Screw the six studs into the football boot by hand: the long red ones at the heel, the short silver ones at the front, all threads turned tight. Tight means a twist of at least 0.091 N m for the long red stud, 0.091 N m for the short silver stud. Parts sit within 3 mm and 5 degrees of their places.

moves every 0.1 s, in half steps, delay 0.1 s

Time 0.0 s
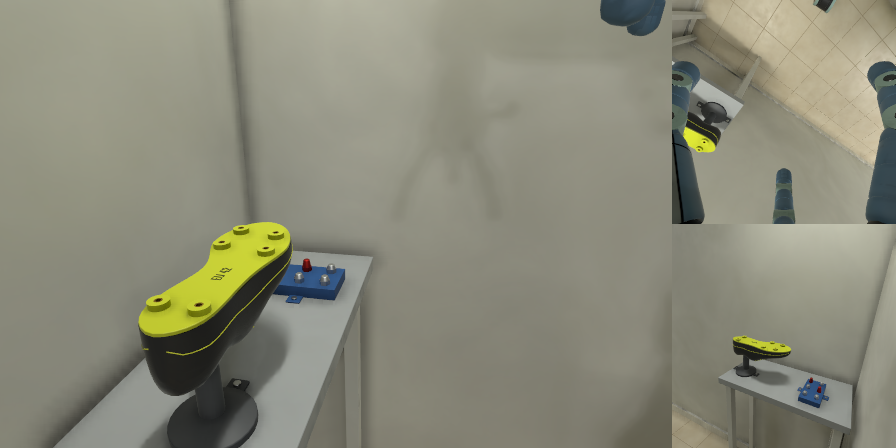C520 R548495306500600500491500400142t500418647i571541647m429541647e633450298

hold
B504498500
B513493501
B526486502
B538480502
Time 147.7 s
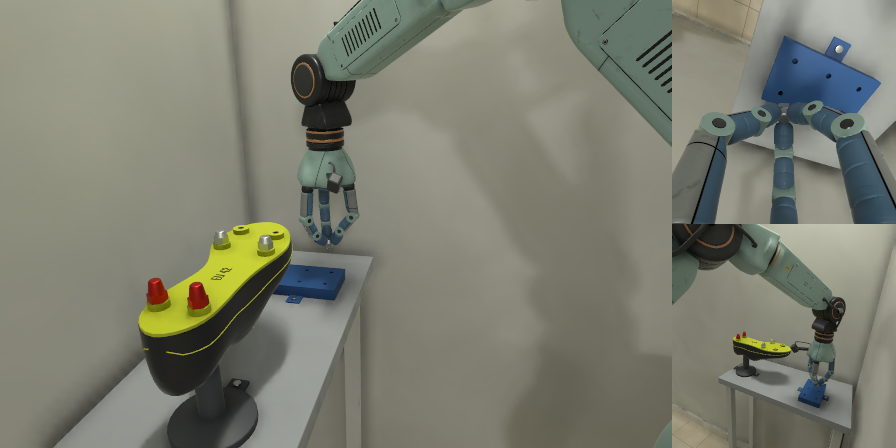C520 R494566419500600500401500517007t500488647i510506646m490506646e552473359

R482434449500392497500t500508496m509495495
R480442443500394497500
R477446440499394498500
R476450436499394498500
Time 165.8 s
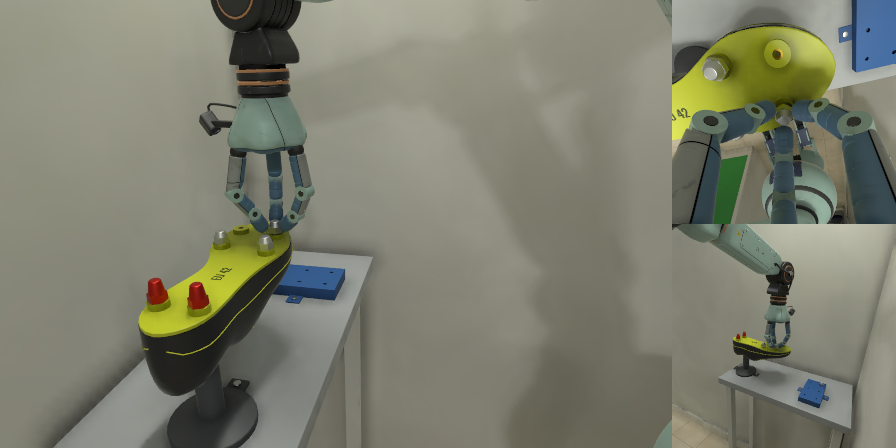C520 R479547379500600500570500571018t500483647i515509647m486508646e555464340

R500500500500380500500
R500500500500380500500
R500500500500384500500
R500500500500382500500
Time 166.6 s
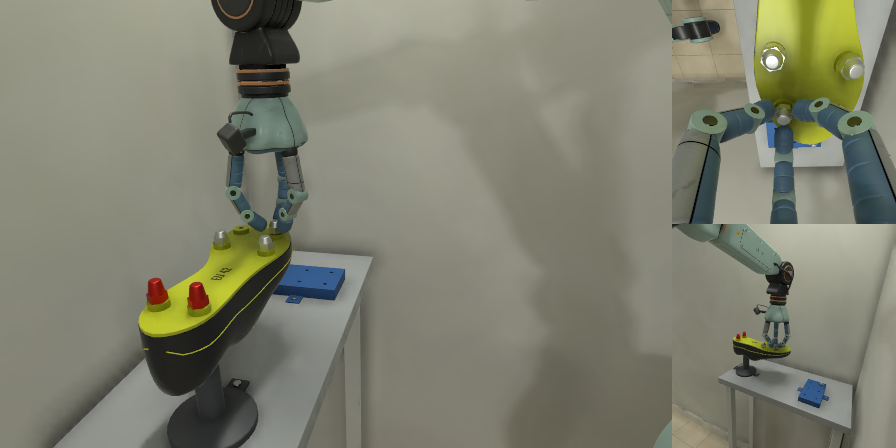C520 R479547379500600500415500553018t500483647i515509647m485508646e555464340

R500500500499380498500
R500500500500380500500
R500500500500382500500
R500500500500382500500
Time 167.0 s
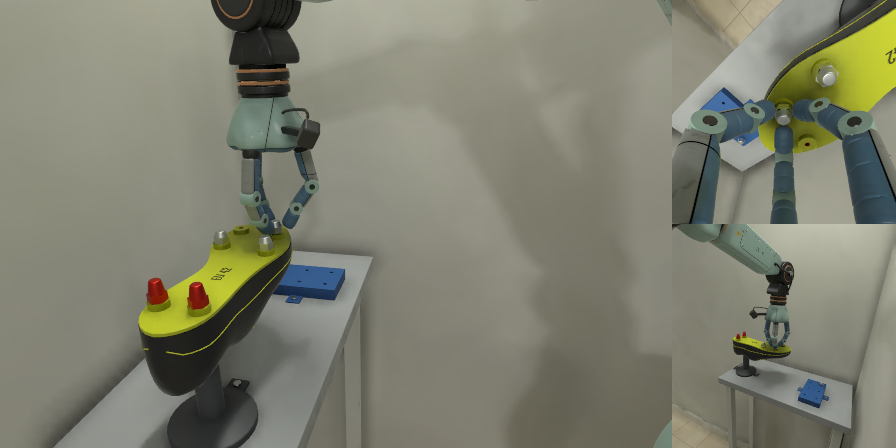C520 R479547379500600500403500477018t500483647i515509647m485508646e555464340

R500500500500382500500
R500500500502380499500
R500500500502382499500
R500500500500382500500
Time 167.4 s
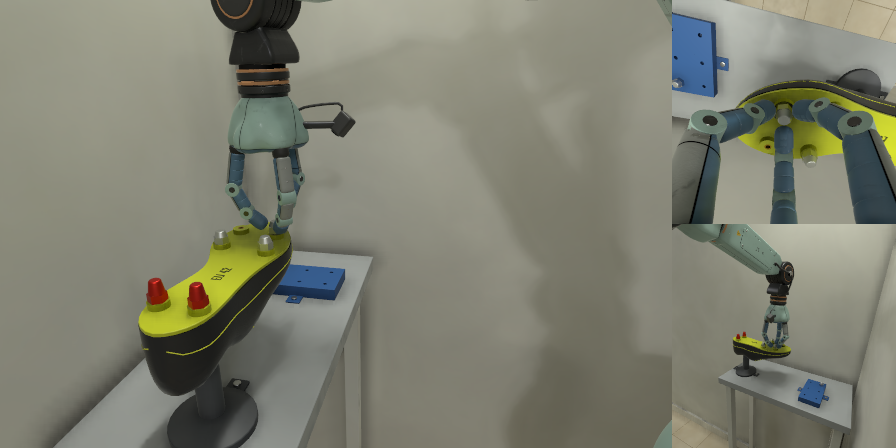C520 R479547379500600500468500405018t500483647i515509647m485508646e555464340

R500500500500382500500
R500500500500382500500t500506500i495497500m503498501
R500500500500382500500
R500500500500390500500m504498501
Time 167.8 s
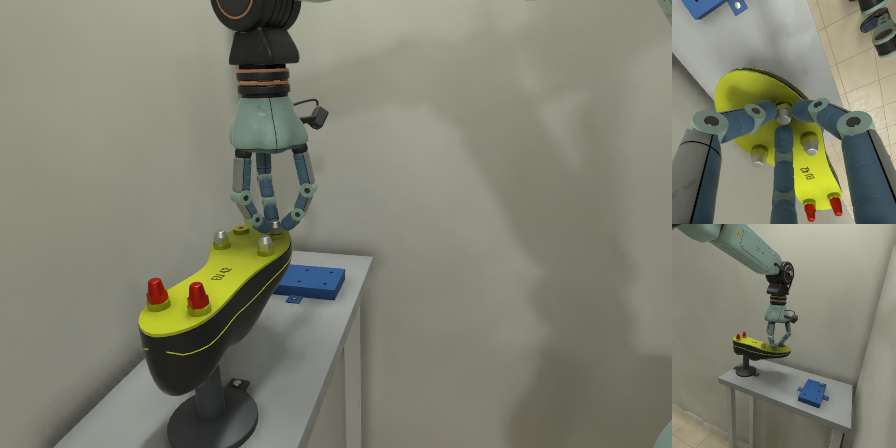C520 R479547379500600500554500416013t500486647i512507647m487507647e555464340

R500500500500432500500t500501500i499499500m505497500
R500500500500476500500t500502499i498498499m502499499
Rt500507497i492495496m508496496
Ri491494495m508496495
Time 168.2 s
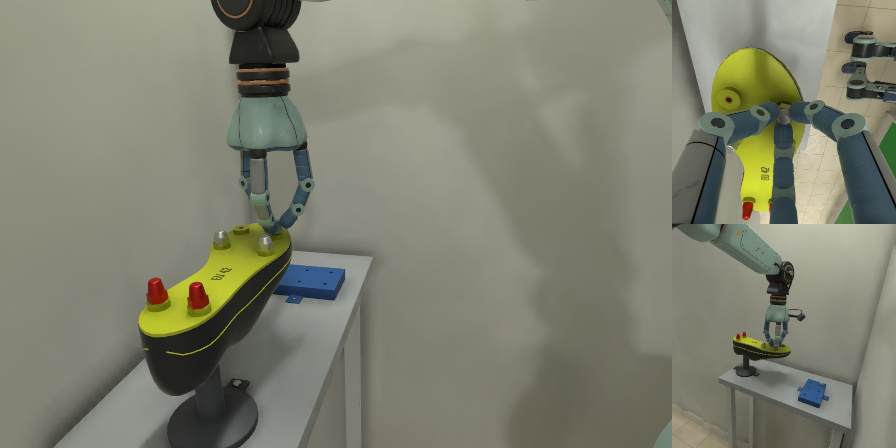C520 R479547379500600500577500436010t500487647i511507647m488506647e555464340

R500500500500510500500t500507497
R500500500500550500500
R500500500500594500500
R500502500500616500500
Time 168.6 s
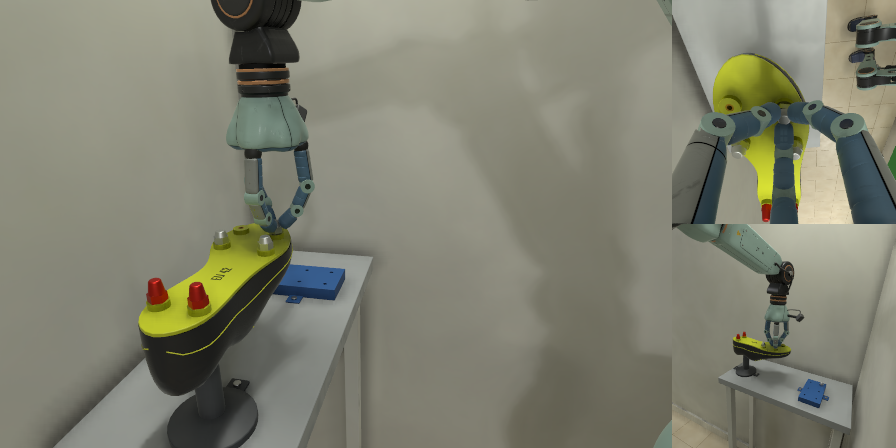C520 R479546379500600500549500413008t500488647i511506647m490506647e555464340

R500502500500618500500
R500500500500620500500
R500500500500618500500
R500502500500618500500
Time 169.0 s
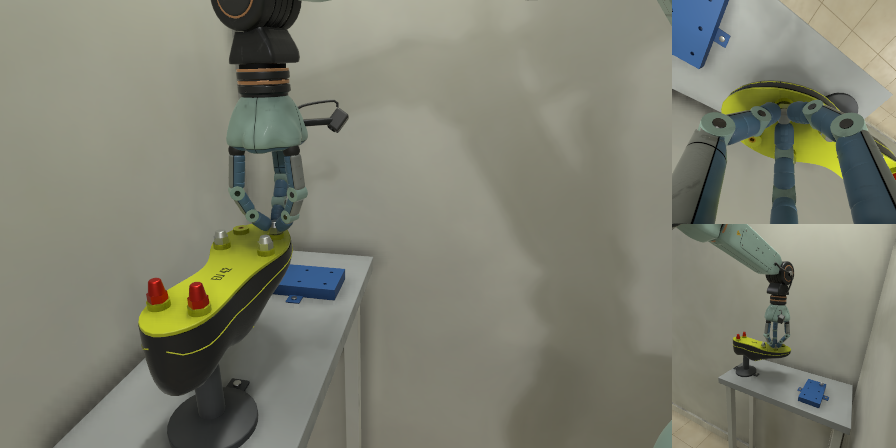C520 R479547379500600500463500407008t500488647i511506647m490506647e555464340

R500502500500620500500
R500500500500620500500
R500500500500620500500
R500502500500618500500
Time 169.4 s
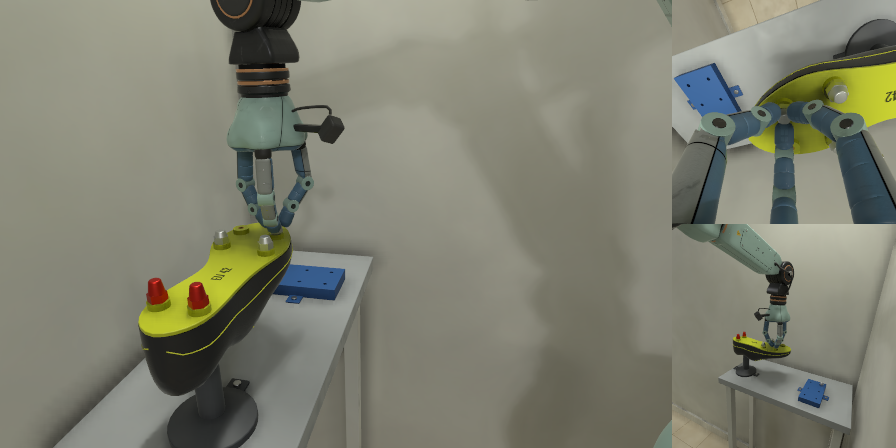C520 R479547379500600500404500472008t500488647i511506647m490506647e555464340

R500502500501620502500
R500500500501618502500i491496496m505495497
R500500500498618501500
R498502501498620501500
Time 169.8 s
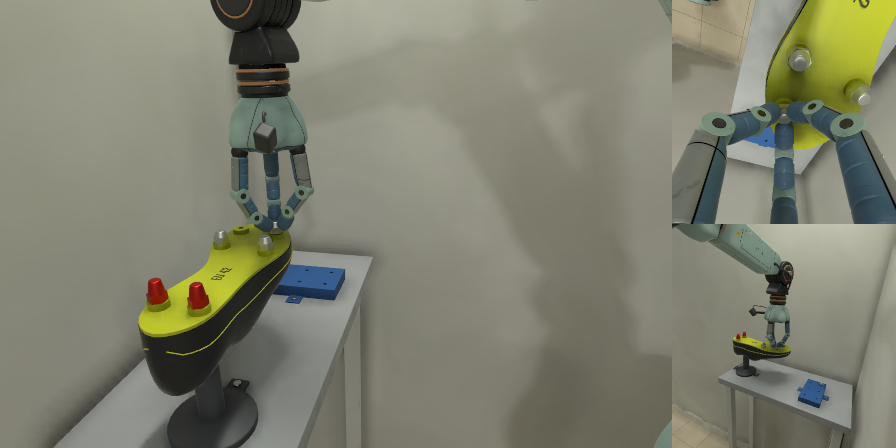C520 R479547379500600500419500558008t500488647i511506647m490506647e555464340

R500502500500620500500
R500500500500618500500
R500502500500618500500
R500502500501620502500
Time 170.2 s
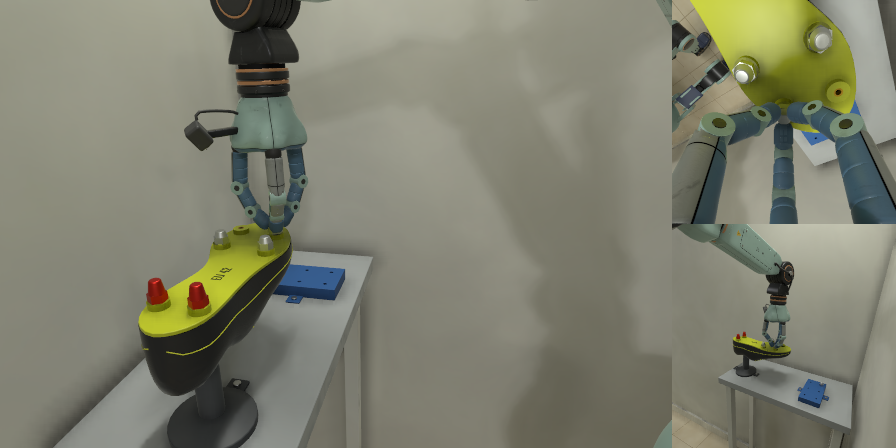C520 R479547379500600500495500600008t500488647i510506647m489506647e555464341

R500500500501618502500
R500502500500620500500
R500502500500620500500
R500500500500620500500
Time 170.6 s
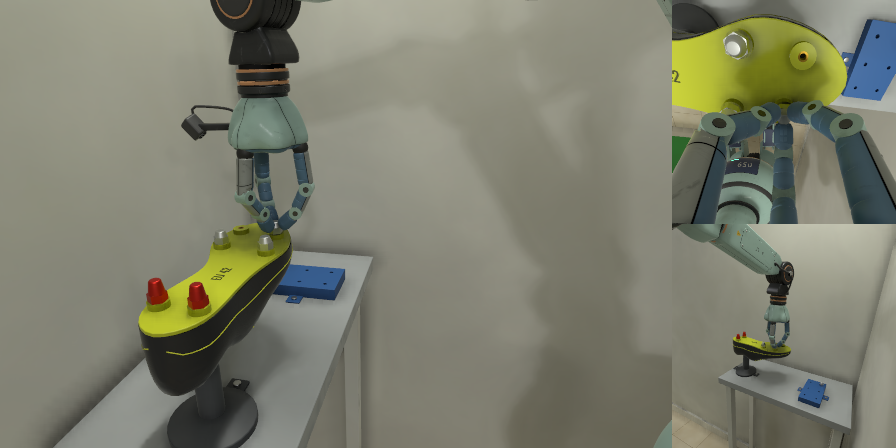C520 R479547379500600500575500566008t500488647i510506647m489506647e555464340

R500502500501618502500
R500502500501618502500
R500500500500610500500t500505498i494497497m504496498
R500502500500568500500t500502499i498499499m501499499
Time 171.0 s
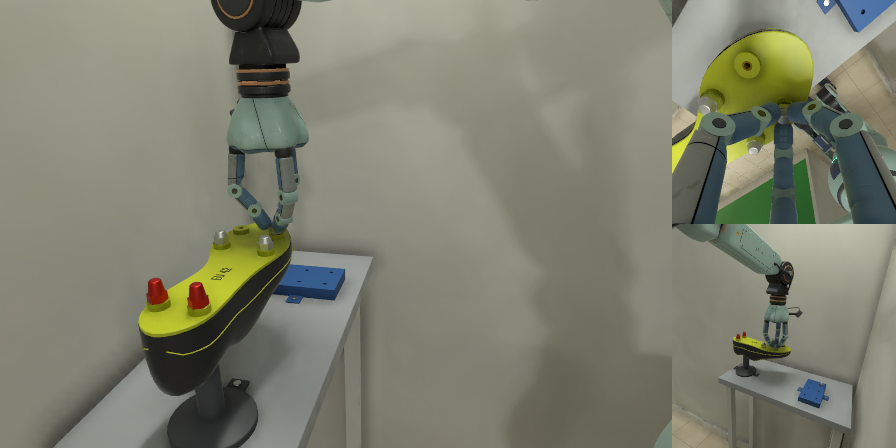C520 R479547379500600500599500484008t500488647i510506647m489506647e555464340

R500502500500512500500t500499500i501501500m499501500
R500500500500454500500t500497500i503502500m497502500
R500502500500408500500t500495500i504503500m496503500
R500502500500390500500t500493500i507503500m494504500
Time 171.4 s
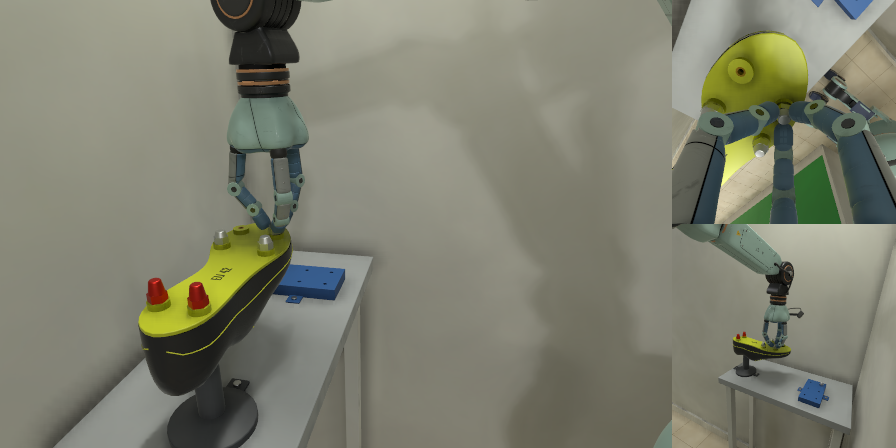C520 R479547379500600500599500511014t500485647i513508647m487507647e555464340

R500500500500386500500t500493499i506503499m496503500
R500500500500386500500t500497499i503501499m498501500
R500500500500386500500t500500499i500500499
R500500500500386500500t500502500i499500500
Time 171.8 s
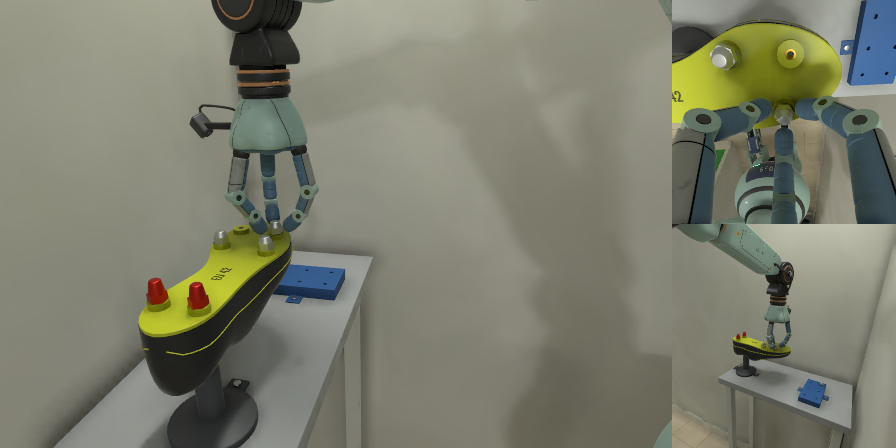C520 R479547379500600500556500583024t500480646i518510646m483510647e555464340

R500500500500386500500
R500502500502384499500
R500504500502386499500
R500506500499386498500
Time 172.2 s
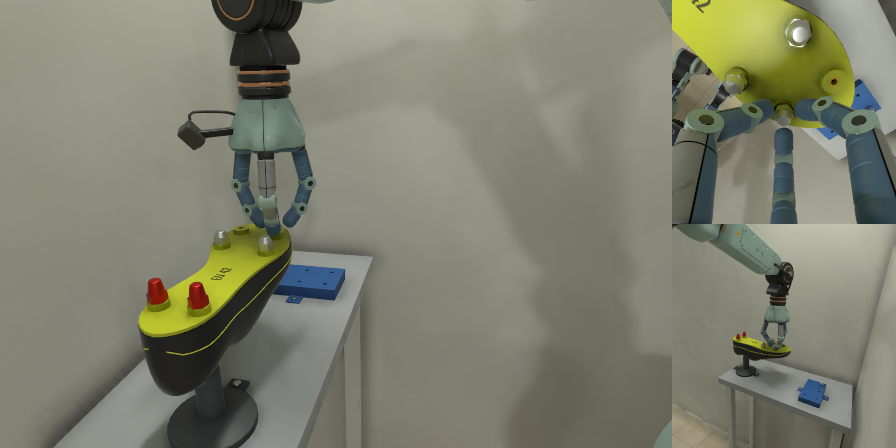C520 R479547379500600501474499596023t500481646i517510646m483510647e555464340

R500508500499386498500
R500506500500386500500
R500502500500394500500
R500500500500434500500
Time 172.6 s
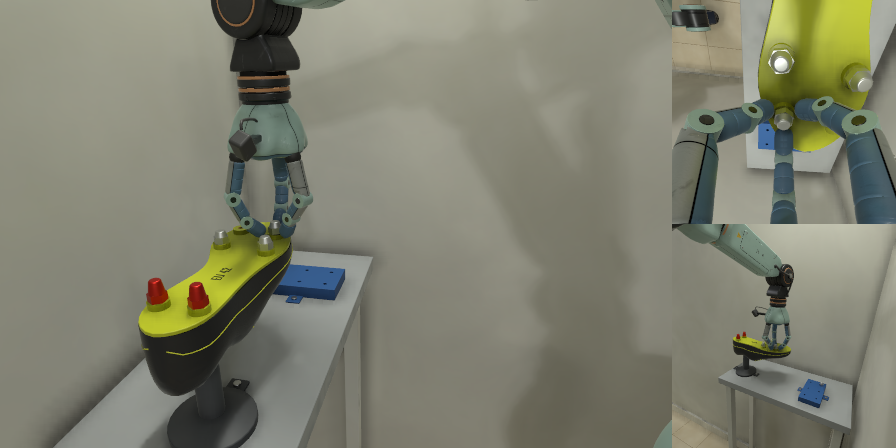C520 R479548379500600500410500545023t500481646i517510646m483510647e555464341

hold
hold
hold
Rt500504500i496498500m505498500
hold
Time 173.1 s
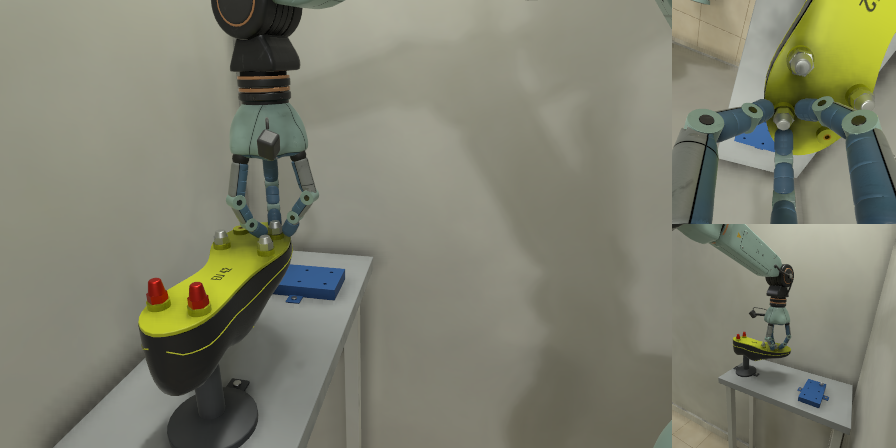C520 R479548379500600500407500536021t500482646i516510646m484509647e555464341

Rt500504500i496497500m505497500
Rt500504500i496497500m505497500
Rt500499500i496497500m501499499
Rt500501500i499499500m502498499
Rt500506497i493496496m509495495
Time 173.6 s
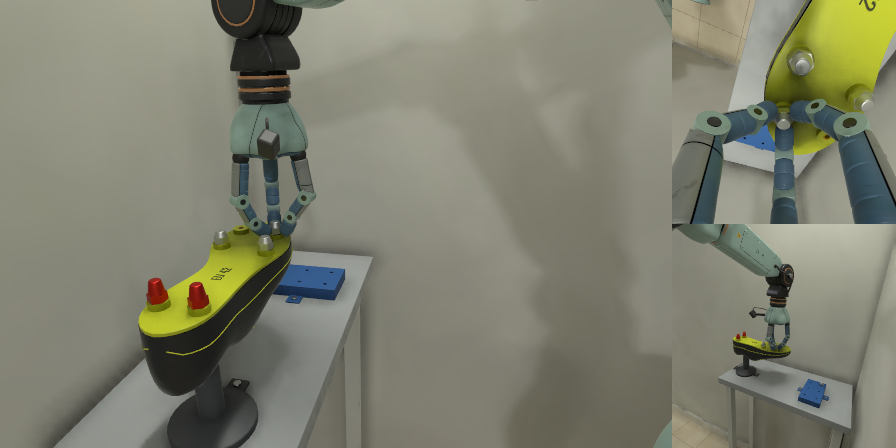C520 R479548379500600500407500536013t500485647i512507647m487507647e555464341

Rt500511495i488493492m514492492
Rm514492492
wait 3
R500500500500502500500
R500500500500508500500
R500498500500522500500
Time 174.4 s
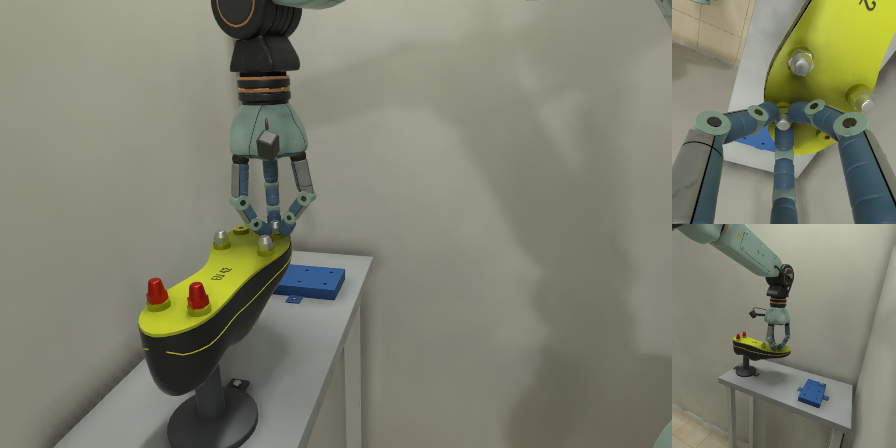C520 R479549379500600500407500537011t500486646i511506646m489507647e554464341

R500498500500542500500
R500500500500566500500
R500500500500586500500
R500498500500598500500t500510495i488494493m513491492
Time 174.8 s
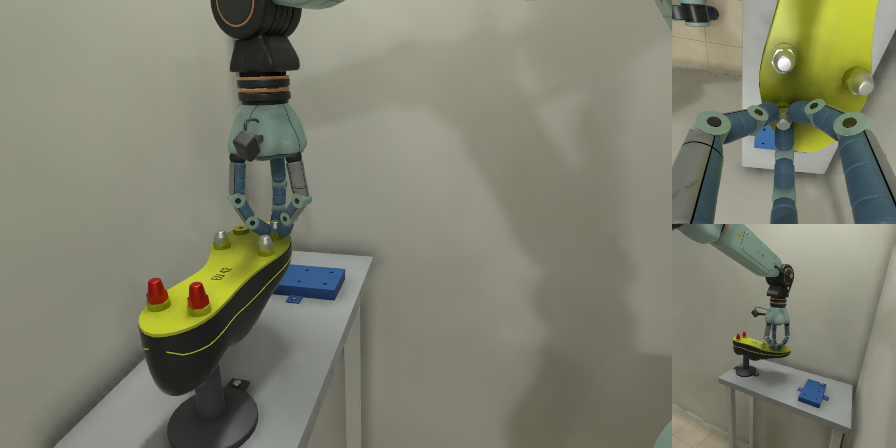C520 R479549379500600500428500570011t500486646i512506646m489507646e554464341

R500500500500602500500t500512494i486493492m514490491
R500500500500602500500t500513493i484492490m516489490
R500498500500602500500i483492490m517489489
R500498500501602502500t500513493
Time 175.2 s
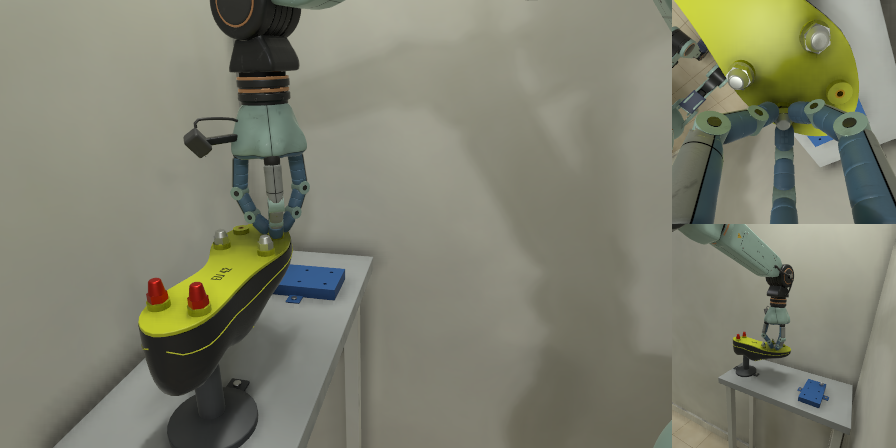C520 R479549379500600500497500600011t500486646i511506646m489507646e554465341

R500500500501600502500
R500498500500602500500
R500498500498602501500
R500500500501602502500
